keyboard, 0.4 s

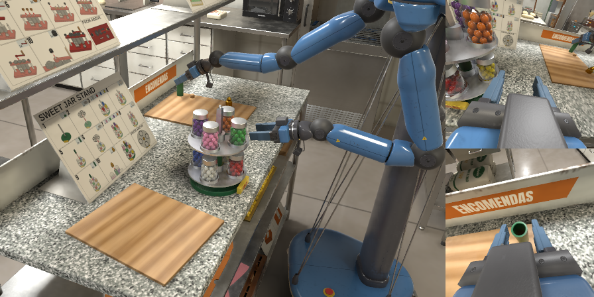R -170 684 1838, -77 57 29, 35 0 94, 50. L 146 645 1256, -90 26 36, 37 0 93, 61. Base. Camera 1623, 2 50 87, 100 -4 0

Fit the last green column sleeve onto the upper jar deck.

R> x38
